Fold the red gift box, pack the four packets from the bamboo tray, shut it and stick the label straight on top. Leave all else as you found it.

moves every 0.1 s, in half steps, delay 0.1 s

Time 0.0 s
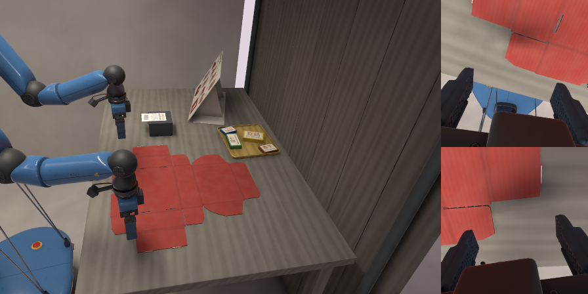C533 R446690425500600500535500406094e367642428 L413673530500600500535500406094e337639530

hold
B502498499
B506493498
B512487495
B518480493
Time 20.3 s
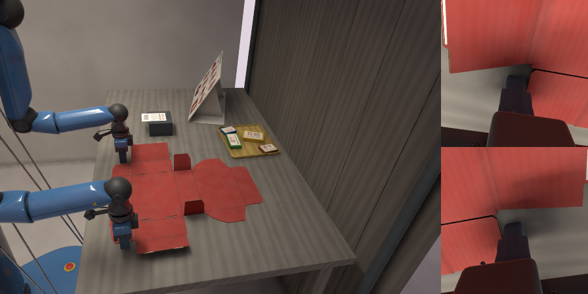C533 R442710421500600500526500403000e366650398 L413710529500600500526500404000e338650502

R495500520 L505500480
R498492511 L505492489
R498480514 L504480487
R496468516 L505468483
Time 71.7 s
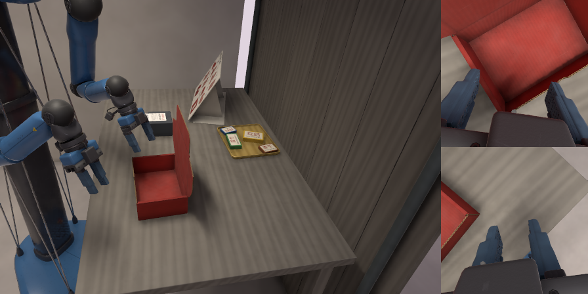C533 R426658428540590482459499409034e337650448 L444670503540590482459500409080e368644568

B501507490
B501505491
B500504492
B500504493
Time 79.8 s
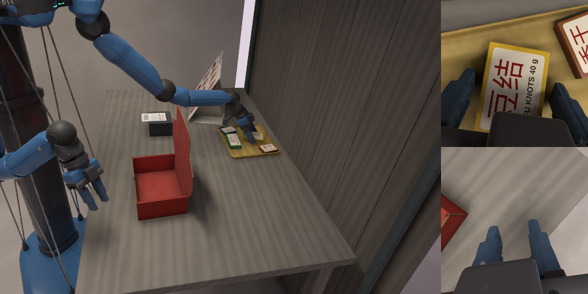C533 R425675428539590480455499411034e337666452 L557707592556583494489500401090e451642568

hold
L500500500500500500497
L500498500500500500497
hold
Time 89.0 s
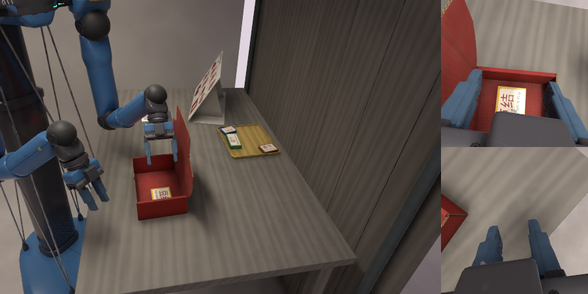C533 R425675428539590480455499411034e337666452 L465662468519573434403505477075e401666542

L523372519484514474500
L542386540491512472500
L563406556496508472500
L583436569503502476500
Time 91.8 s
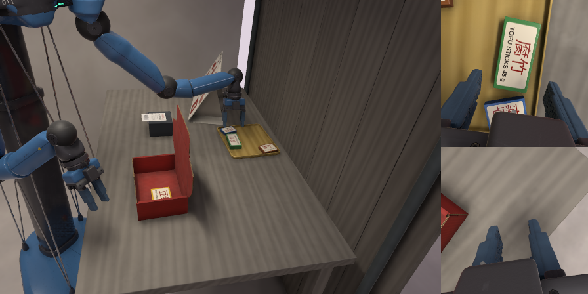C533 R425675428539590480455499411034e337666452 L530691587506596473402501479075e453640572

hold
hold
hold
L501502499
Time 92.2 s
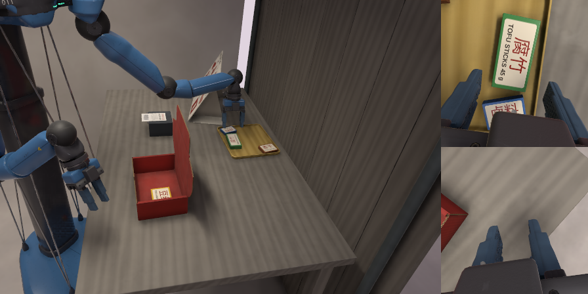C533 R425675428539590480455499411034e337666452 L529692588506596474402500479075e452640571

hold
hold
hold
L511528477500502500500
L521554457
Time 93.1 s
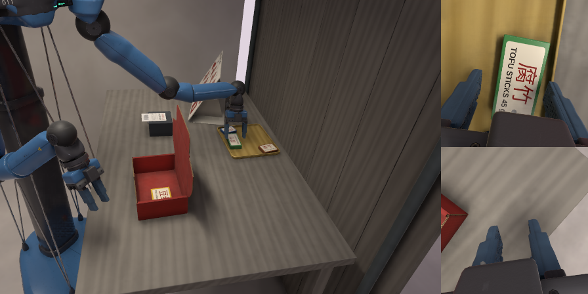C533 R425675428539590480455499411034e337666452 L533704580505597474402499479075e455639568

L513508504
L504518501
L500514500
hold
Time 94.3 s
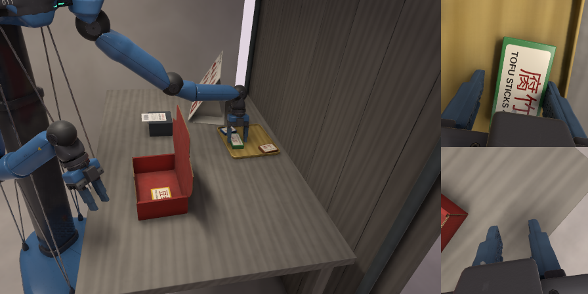C533 R425675428539590480455499411034e337666452 L536708581505597474402500479069e459635569

hold
L500500500500500500497
hold
L500500500500500500497
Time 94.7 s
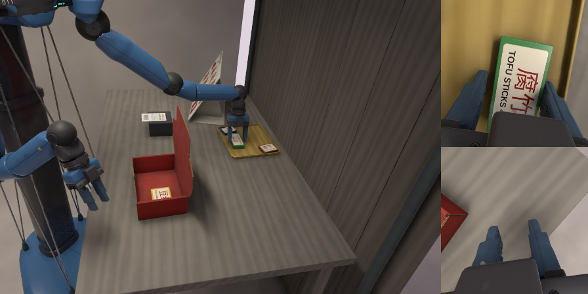C533 R425675428539590480455499411034e337666452 L536708581505597474402500479063e459635569

hold
L500498500500500500497
hold
L499500499500500500497
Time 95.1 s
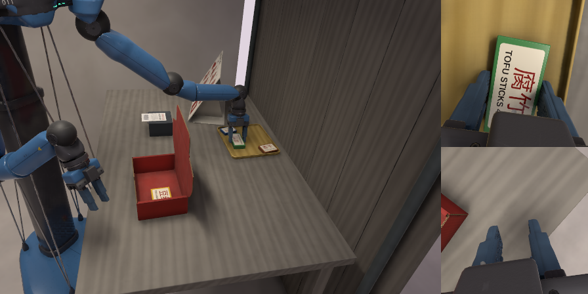C533 R425675428539590480455499411034e337666452 L536708581505597474402500479057e459635569

hold
L499500501500500500497
hold
L500500500500500500497
hold
L500500500500500500497
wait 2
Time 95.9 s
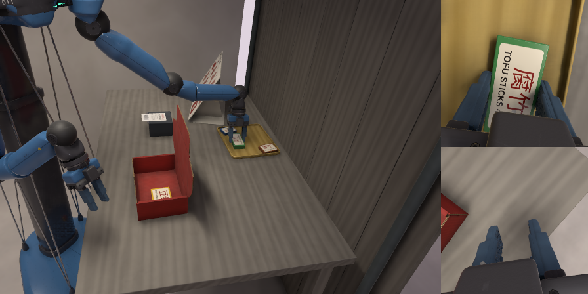C533 R425675428539590480455499411034e337666452 L536708581505597474402500479053e459635569

L497464506511508505500
L493430516523514511500
L486424550536520517500
L476438581546526524500
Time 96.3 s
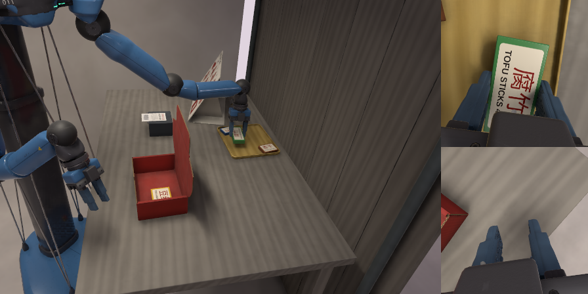C533 R425675428539590480455499411034e337666452 L535699584499599486401497486053e459635568

L466446589555524529500
L456452579562516530500
L437462556564500522500
L416474528564482511500
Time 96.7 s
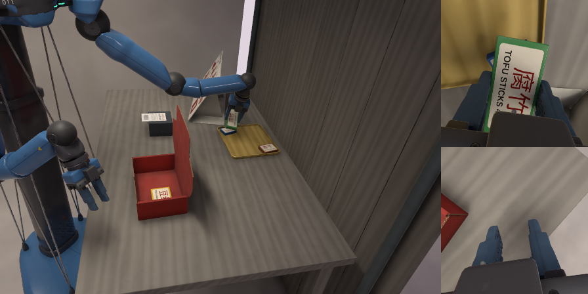C533 R425675429539590480455499411034e337666452 L526687601479594528402480495053e462633565

L399498493552468494500
L393518465536462479500
L389530451522462468500
L392532443512466464500
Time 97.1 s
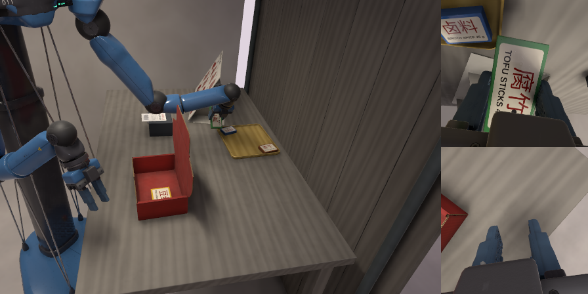C533 R425675428539590480455499411034e337666452 L508688600476582551405490470053e444651555

L396528436503468465500
L399522430496468463500
L398514424490470464500
L401504421485474464500
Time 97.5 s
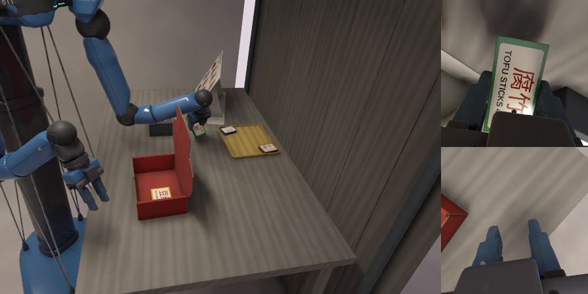C533 R425675428538590480455499411034e337666452 L483694584488587548418519446053e416663549

L407494415480478465500
L412486410475480468500
L420478404468486473500
L429472398465492476500
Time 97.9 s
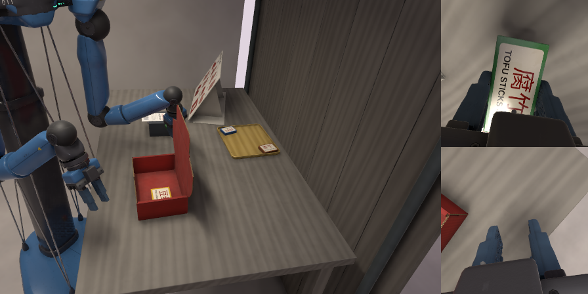C533 R425675428539590480455499411034e337666452 L463692566505594533434528430053e389666546

L438470387463502481500
L451470380460512487500
L469474372460524496500
L486484366463536501500
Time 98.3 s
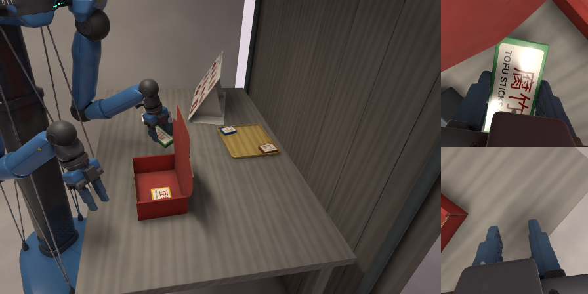C533 R425675428539590480455499411034e337666452 L451686544517598510436519426053e371663550

L504494364470548502500
L515502366476554502500
L524508369482556505500
L527510380486554503500
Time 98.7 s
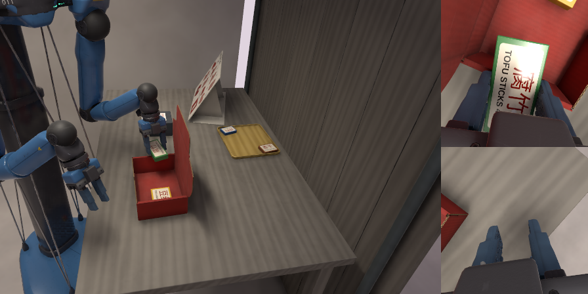C533 R425675428539590480455499411034e337666452 L452685513513597482412503453053e378665553

L517504426492534500500
L506500473
hold
hold
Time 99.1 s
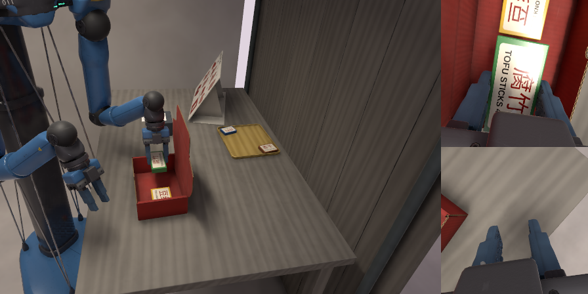C533 R425675428538590480455499411034e337666452 L455686500508597476404500471053e389666549

hold
hold
L501536499
L500572500
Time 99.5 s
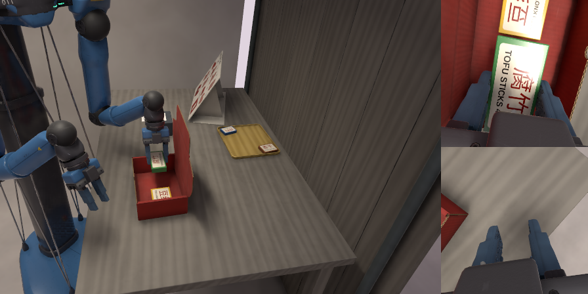C533 R425675428539590480455499411034e337666452 L455686500508596475404500471053e389666549

L499584501
L499580501
L499560501
L500538500500500500514
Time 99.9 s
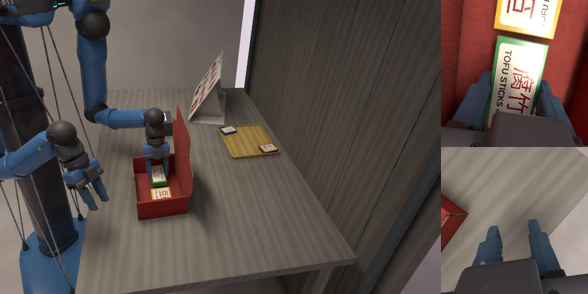C533 R425675428539590480455499411034e337666452 L455702500508597475404500471053e383665553

L500518500
hold
hold
hold
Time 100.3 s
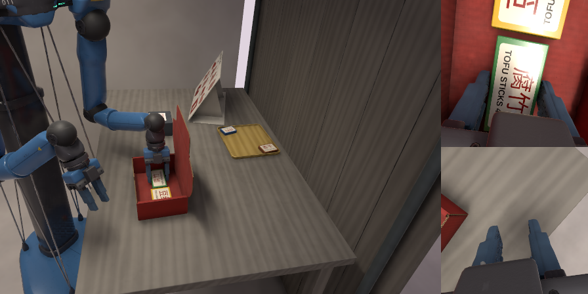C533 R425675428539590480455499411034e337666452 L455708500507597475404500471066e382665553

hold
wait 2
L500444500
L499394504500498500495
L490394531503486500500
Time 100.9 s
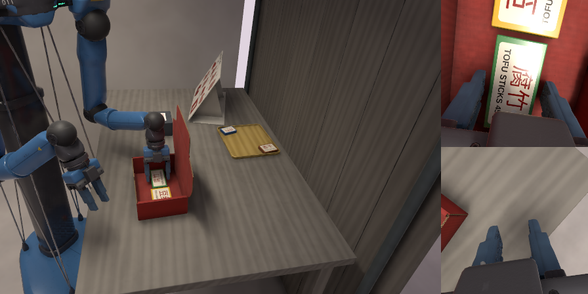C533 R425675428539590480455499411034e337666452 L455703500508597475404500471067e383665553

L481420564508470500500
L475456600516452498500
L475484627523438496500
L481500638528432496500
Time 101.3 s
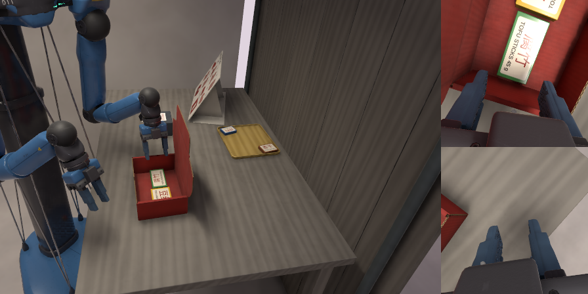C533 R425675428539590480455499411034e337666452 L452686513513598483413503452062e380665553

L489506640534430496500
L503512637538432494500
L516516635539432496500
L530520635541434497500
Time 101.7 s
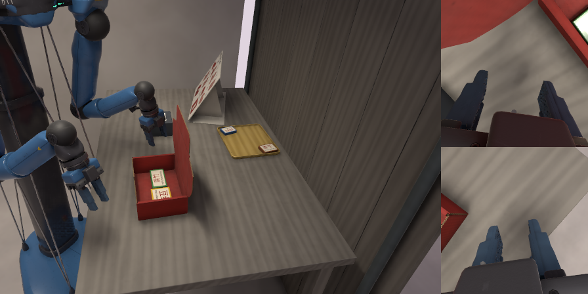C533 R425675428539590480455499411034e337666452 L449687542518597514447521418062e369663553

L545524630541436497500
L563526620535442495500
L579524606527450492500
L594524593515456490500
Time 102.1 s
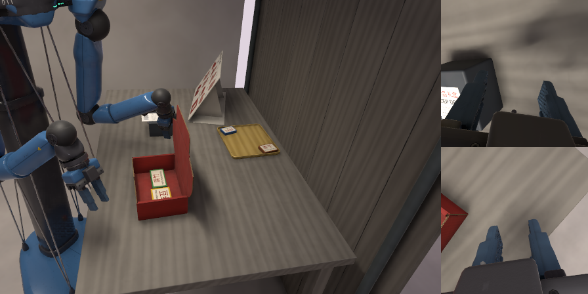C533 R425675428539590480455499411034e337666452 L457691567507590543485543411062e380665547

L605522581507462484500
L613520570495468476500
L620516563483472471500
L625508554475472463500
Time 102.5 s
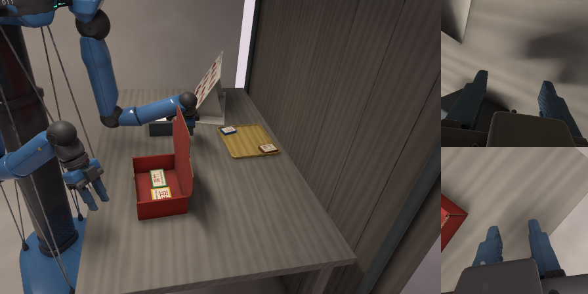C533 R425675428539590480455499411034e337666452 L481697588501587550520549415062e403666548

L632498544466472454500
L628484533459472450500
L613474523459476453500
L568480512474486470500
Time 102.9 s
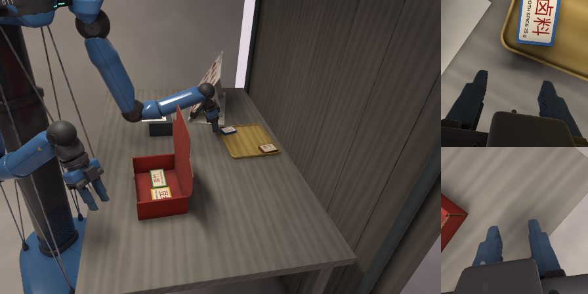C533 R425675428539590480455499411034e337666452 L508697597520593530549517415062e422661556

L524490503
L503496500498500496500
L500498500
L506502500500500500508
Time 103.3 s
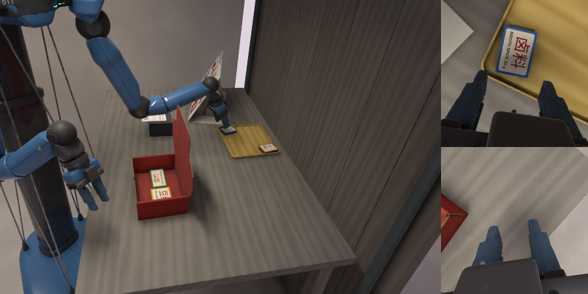C533 R425675428539590480455499411034e337666452 L517695599531593521555500417062e426659559

L541516497500502500500
L573528495500504500500
L578532493500504500500
L563532494500504500500
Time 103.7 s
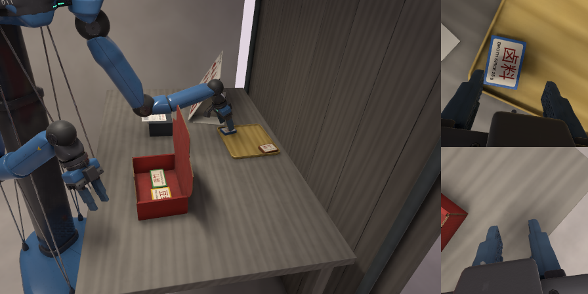C533 R425675428539590480455499411034e337666452 L525698598531593520554500416070e433657560

L535528497
L511522497
L505512491
L509504484
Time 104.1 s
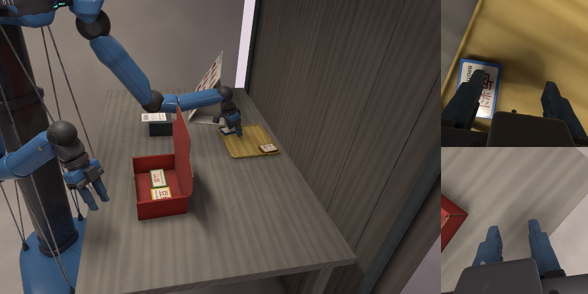C533 R425675428539590480455499411034e337666452 L534704597531593520553500415071e440653561

L515504481
L514500483
L496488496
L476474514
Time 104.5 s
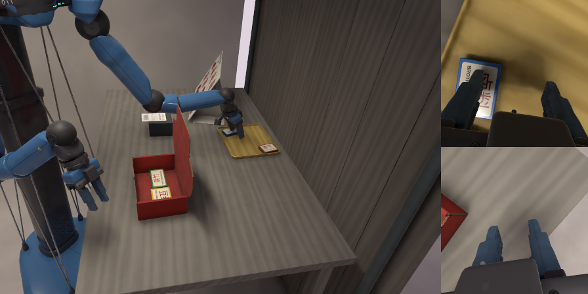C533 R425675428539590480455499411034e336666452 L536704594531593520553500415071e441652560

L456472530
L447482533
L464492521
L488498507
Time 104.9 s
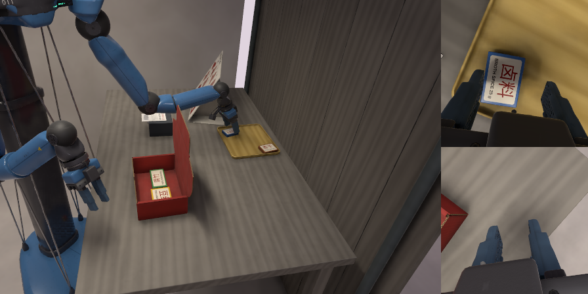C533 R425675428539590480455499411034e337666452 L530700598532593520553500415070e435655561

hold
hold
L507530507
L512554511501502499497
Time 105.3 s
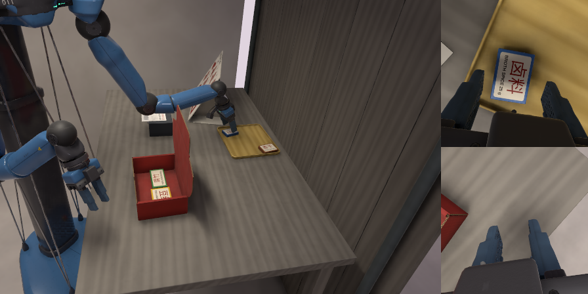C533 R425675428539590480455499411034e337666452 L527700600532593520553500415070e434656561

L507540510
L504512504
L500500500500500500497
L499498499500500500497
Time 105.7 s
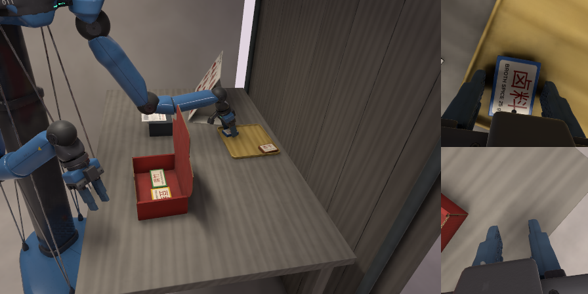C533 R425675429539590480455499411034e337666452 L529708602532593520552500415067e435655562

L499500499500500500497
L500500500500500500497
L500500500500500500497
L500498500500500500497
